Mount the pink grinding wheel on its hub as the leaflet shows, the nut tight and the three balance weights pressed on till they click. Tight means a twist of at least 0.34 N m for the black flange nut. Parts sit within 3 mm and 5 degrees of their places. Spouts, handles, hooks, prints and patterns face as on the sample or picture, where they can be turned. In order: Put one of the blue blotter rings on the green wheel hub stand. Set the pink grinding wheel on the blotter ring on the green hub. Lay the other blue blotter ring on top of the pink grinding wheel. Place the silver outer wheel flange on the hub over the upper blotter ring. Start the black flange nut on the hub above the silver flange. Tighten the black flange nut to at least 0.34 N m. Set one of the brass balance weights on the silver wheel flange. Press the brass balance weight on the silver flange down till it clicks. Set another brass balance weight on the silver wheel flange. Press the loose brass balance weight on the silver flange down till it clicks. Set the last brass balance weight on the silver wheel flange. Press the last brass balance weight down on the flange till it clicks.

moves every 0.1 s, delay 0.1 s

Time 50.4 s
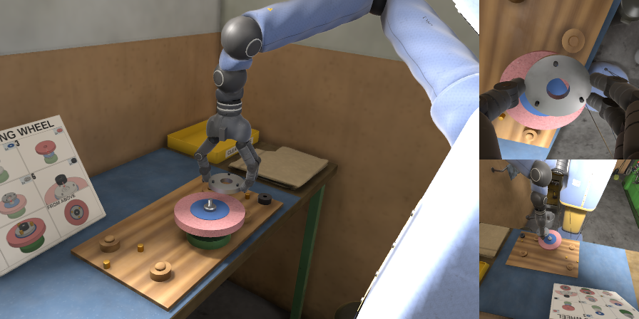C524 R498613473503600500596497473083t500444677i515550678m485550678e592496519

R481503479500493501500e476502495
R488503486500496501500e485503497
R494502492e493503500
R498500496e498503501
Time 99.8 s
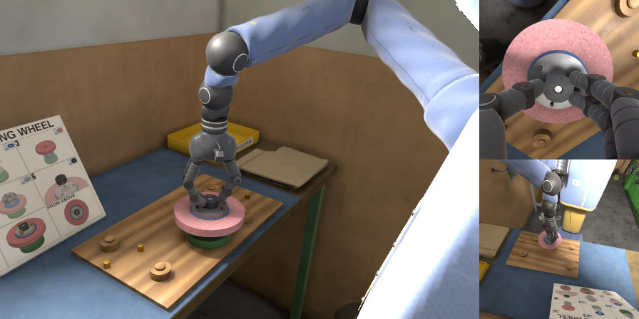C524 R490621464498600500402498481032t500469676i515522677m485524677e579502519

R499499500500515500500
R499499500500518500500
R499499500500519500500
R499499500501519500500
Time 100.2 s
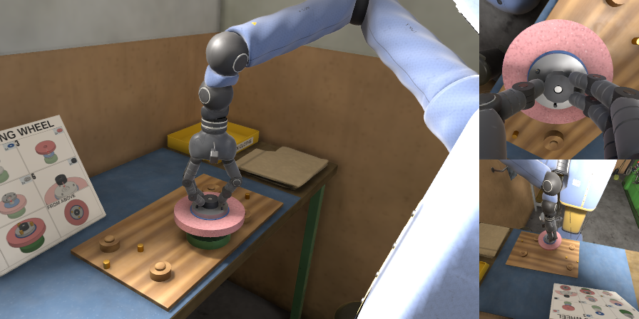C524 R490621464498600499400498504032t500469676i515522677m485525677e579503519

R499499500501517500500e500501501
R499499500501512500500
hold
hold
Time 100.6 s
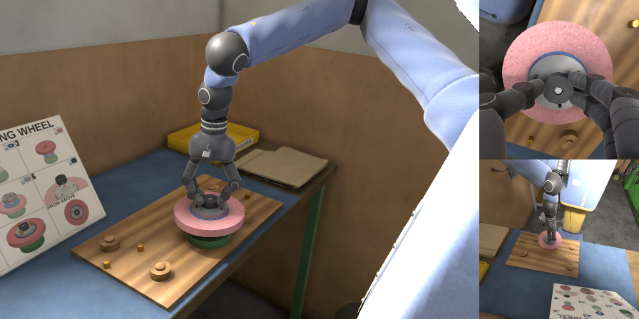C524 R490621464498600501402498518032t500469676i515521677m485525678e579503519

Rt500532487i500483493m500475490
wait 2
R500498501500501500500t500516495i500491497m500487496
R500497501t500499500i500499500m500499500
Rt500498500i500501500m500501500
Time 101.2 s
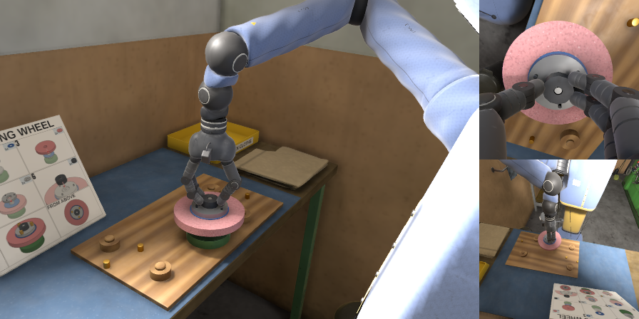C524 R490621464498600500402498519033t500468676i515521677m485526678e579503519

R501496500t500498500i500503500m500502500
R501496500t500498500i500503500m500504500
R501496499t500498500i500503500
Rt500498500i500502499
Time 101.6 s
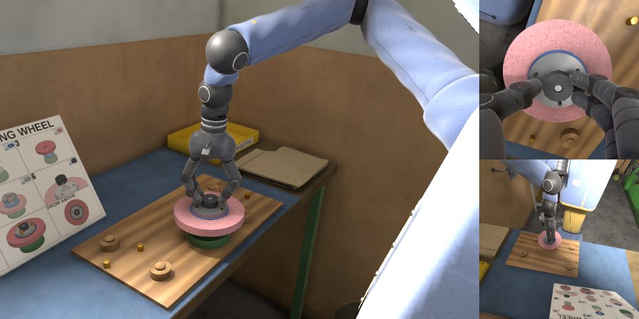C524 R490620465498600500402498520040t500465676i515526678m485529678e579503519

R500498498t500500499
Rt500503500
Rt500502500i500505501m500503500
Ri500506501
R501498499t500499501
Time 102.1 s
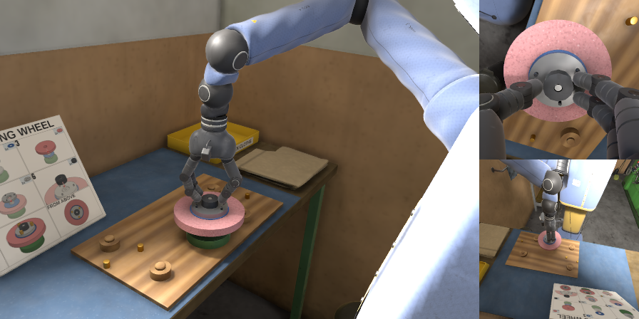C524 R490619465498600500402498520043t500466676i515530678m485533678e579502519

hold
R501497499
R500497498500497500500
R500497498500483500500
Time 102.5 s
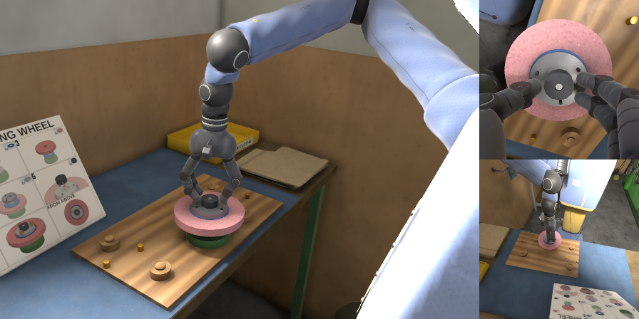C524 R490619465498600500402498519045t500465677i515532678m485533678e580502519

R500497498500468500500e502497499
R500498499500458500500
R500498499500454500500i500501500e503495499
R500499499500453500500
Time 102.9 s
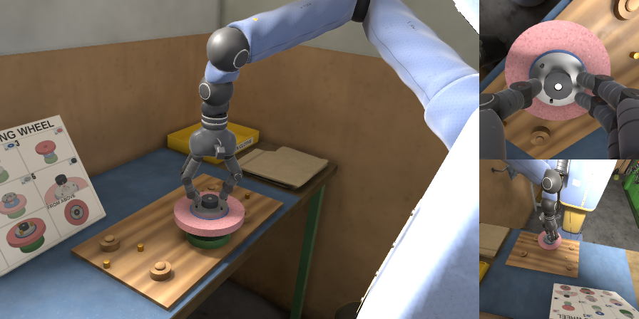C524 R490619465498600499405498470045t500465677i515533678m485533678e580501519

R500498498500452500500e501495498
R500499498499454500500
R500499499499459500500e501495498
R501499499500474500500
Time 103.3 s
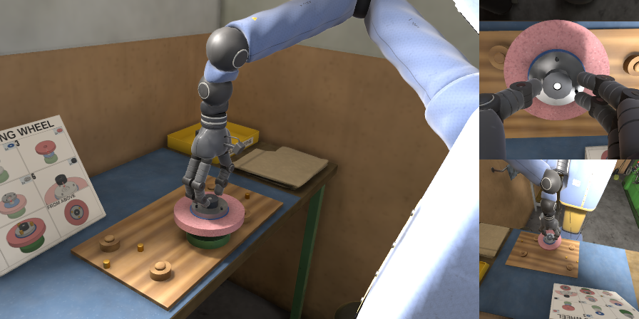C524 R490619464499600498446498416046t500465677i515533678m485533678e580498517

R500498498501490500500
hold
R500499499500500500500
hold
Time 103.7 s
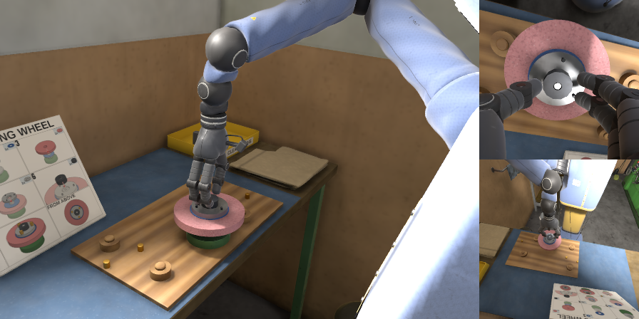C524 R490618465499600498460498408046t500465677i515533678m485533678e580496516

Rt500503500i500498500m500497500
R500500498t500506500i500496500m500495500
R499502498i500496500m500495500
R499503499t500502500i500496500m500495500
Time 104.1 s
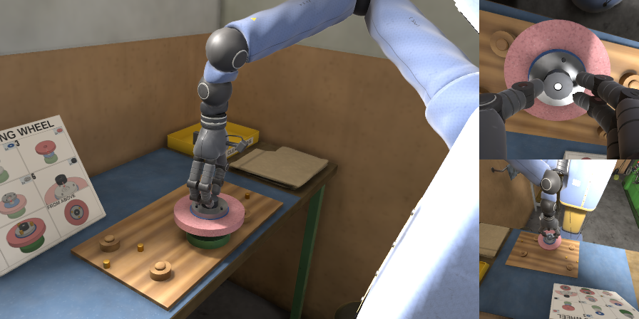C524 R490619465499600498460498408040t500468677i515531678m485530678e580497517

R500503498t500500499i500496501m500495500
R500503498i500496501m500495500
Ri500495500m500495500
R500500498500503500500t500501500i500494500m500501500
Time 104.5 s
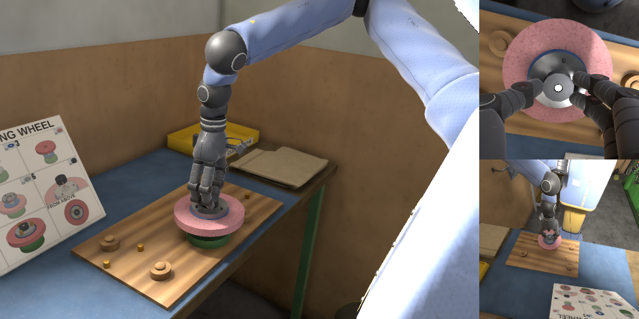C524 R490620465499600498460498408036t500467677i515526679m485525678e579498517

R500500499500507500500t500501500i500494500m500501500
R500500499500508500500t500509498i500493498m500493498
R500500499500508500500t500521493i500485494m500483495
R500500499500509500500t500532487i500477490m500475490
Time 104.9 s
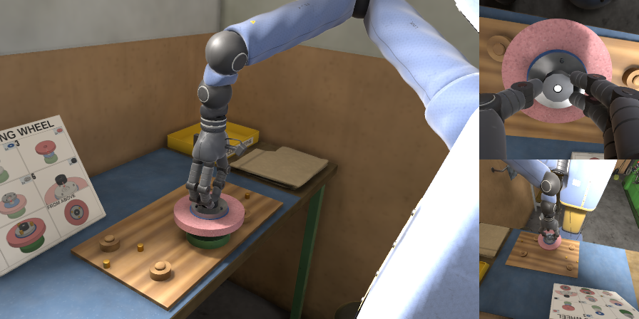C524 R490621465499600498452498412034t500467677i515523679m485524678e580498517

R500499499501510500500t500532487m500475490
R500499499501508500500
hold
R499498499500503500500
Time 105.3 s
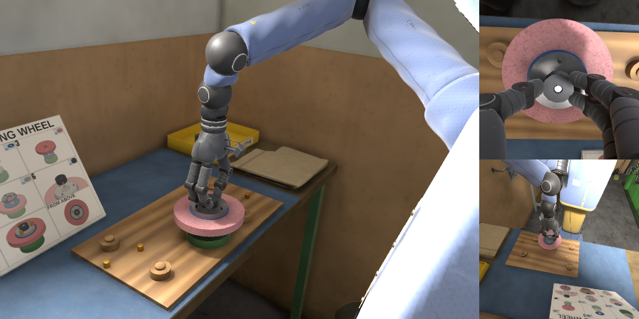C524 R490621465499600498444498417032t500469676i515522678m485524678e580499518

hold
Rt500527490i500481493m500478492
Rt500511497i500492498m500491498
Rt500499500i500501500m500501500
R499497499t500498500i500502500m500502500
R500497499t500498500i500503500m500503500
Rt500497500i500503500m500504500
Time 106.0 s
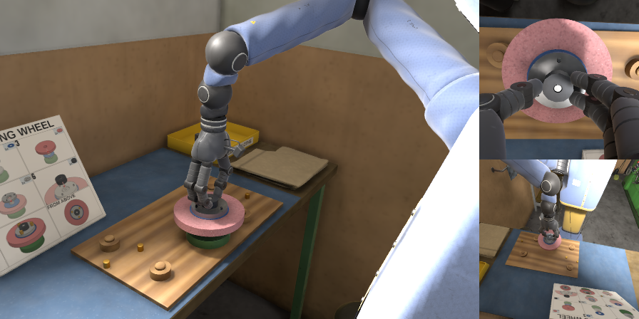C524 R490620465499600498443498418038t500466676i515525678m485526678e580499518

Rt500493500i500512499m500510500
R500498498i500512499
Rt500498500i500508500m500507500
Rt500502500i500497500m500497500
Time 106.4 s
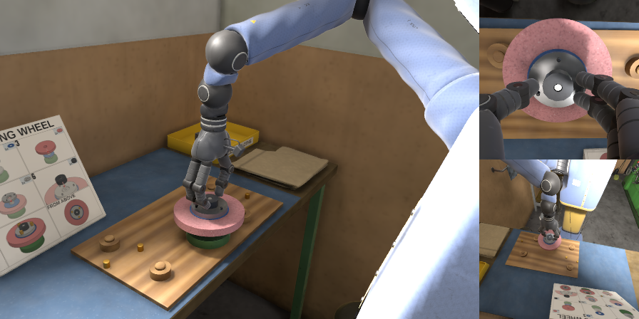C524 R490620465499600498442498419053t500460676i515536678m485535678e580499518

R500497499t500511500i500489500m500488500
R500493499t500512500i500488500m500488500e503496499
R497485497500503500500t500512500i500494500m500495500e503492497
R491478494500506500500t500498500i500495500m500496500e499491495
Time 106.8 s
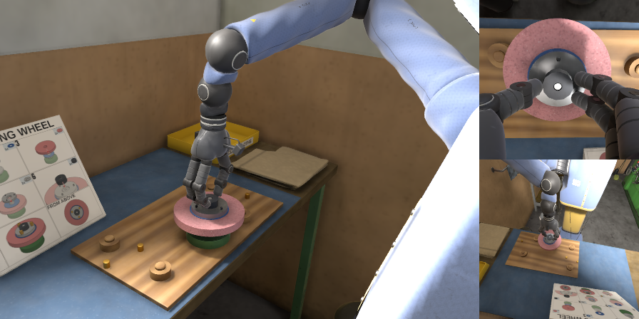C524 R490619465499600498442498419037t500468676i515528678m485527678e580498517

R477481488500512501500t500504499i500496499m500495499e485494492
R462490482499519501500t500505499i500495499m500493499e469500489
R454501479499523501500t500504500i500499500m500499500e459508489
R453510479500524501500m500501500e456514489
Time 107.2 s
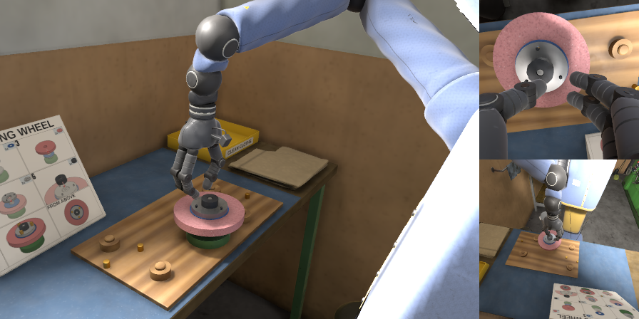C524 R480612460497600498428496431026t500473676i515523677m485521678e573495513

R456518480500525502500t500508497i500493498m500495498e457518490
R459523481500525502500t500501500i500501500m500501500e459523491
R464529482500525502500t500505499i500496499m500496499e462527493
R469535484500525503500t500497502i500503501m500504501e467531495
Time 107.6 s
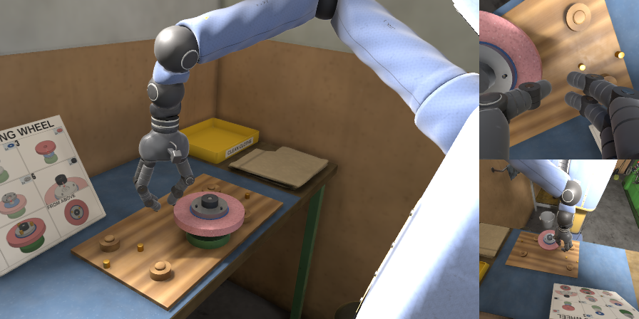C524 R461619452496600498408495462018t500479675i515519677m485519677e553501507

R478535489500524503500e476530498
R488531493500522503500i500503501e484528501
R495521496500517502500
R499512498500510501500
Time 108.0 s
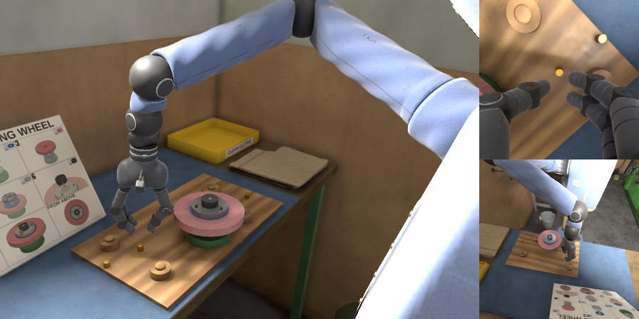C524 R450634448493600500400493497023t500477676i515522677m485522678e542513505

R500504499501504501500
hold
hold
R500499499500500500500
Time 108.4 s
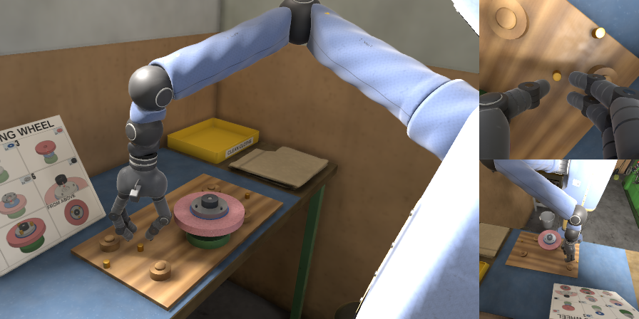C524 R450638447492600501400492506024t500476676i515522678m485522678e540516506

hold
R501503499
R502508499
R502512499
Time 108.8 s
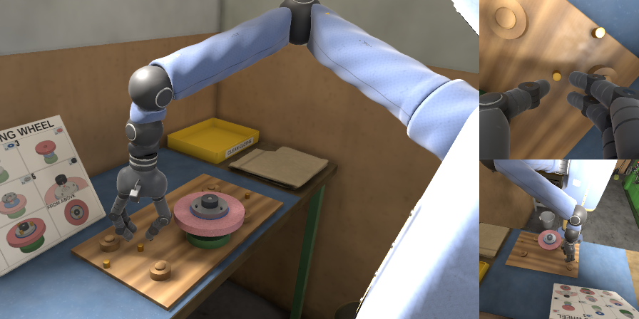C524 R450638447492600501401492506024t500476676i515522678m485522678e540516506

R501513499
R501511499
R501507499
R500503499
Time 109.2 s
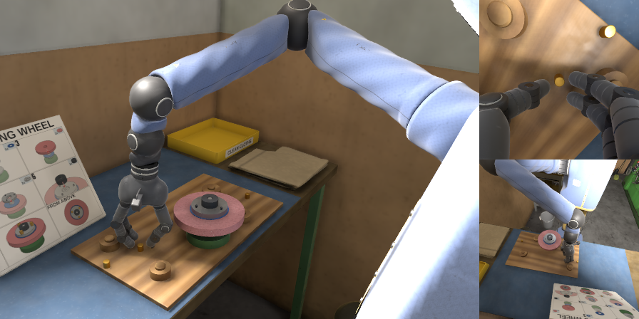C524 R450644448492600501400492506024t500476676i515522678m485522678e539520507

hold
hold
R500499498t500502500i500498500m500499500
R500500498t500505500i500496500m500496500
hold
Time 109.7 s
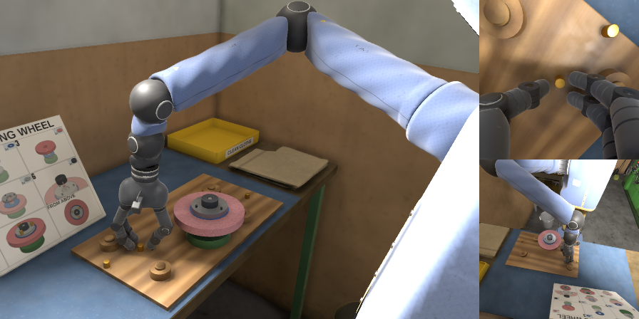C524 R450645448492600501400492506023t500476676i515522678m485522678e539521507

Rt500505500i500496500m500496500
Rt500505500i500496500m500496500
Rt500505500i500496501m500496501
Rt500505500i500496501m500496501
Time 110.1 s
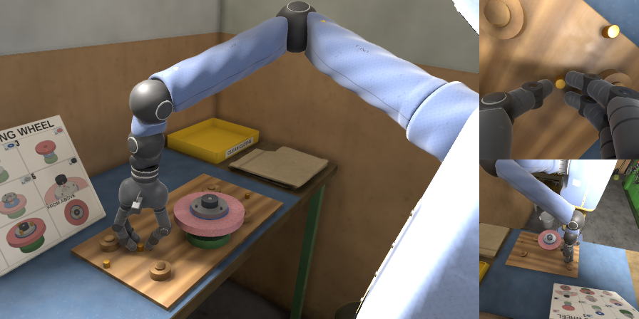C524 R451645448492600501400492506012t500482677i515517678m485517678e539521507

Rt500505500i500495500m500495500
Rt500501500i500499500m500494500
Rm500494499
Rm500494500
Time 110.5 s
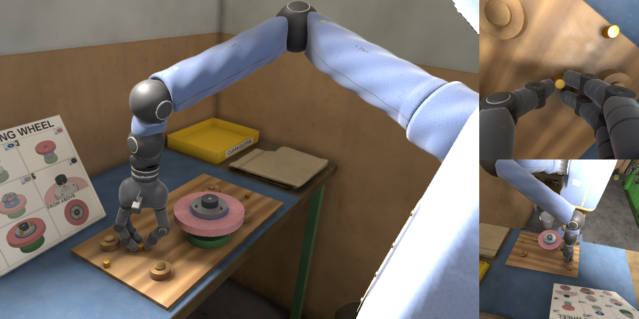C524 R451645448492600501400492506007t500484677i515515679m485511678e539521507

R500500499t500506498i500495498m500499499
Rt500510496i500492497m500497498
Rt500512495i500490496m500496497
Rt500510496
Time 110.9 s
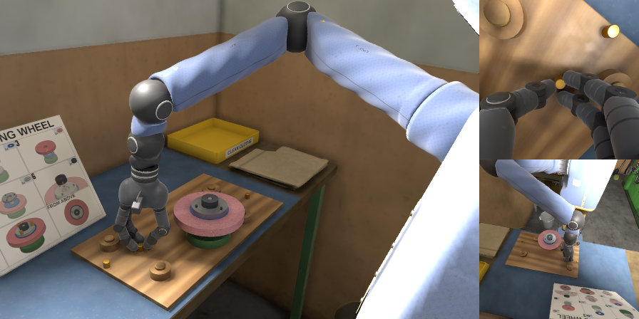C524 R450645448492600501400492506002t500486676i515515679m485507677e539521507

R500498499i500489496
R500496499t500508497e501497500
R501489499500501500500e503493500
R502480499t500506497i500490496m500501500e506491501
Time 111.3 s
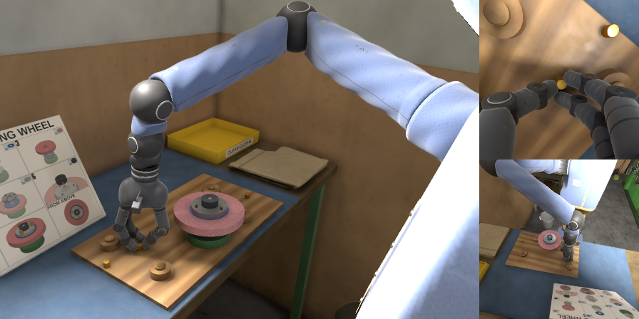C524 R450645448492600501400492506000t500487676i515515679m485504675e539520507

R506471502500502500500t500503499i500492497m500503501e513487504
R514463508500504500500m500504502e521480506
R522459514500505500500t500503499e531477510
R528461518500506500500e537480513
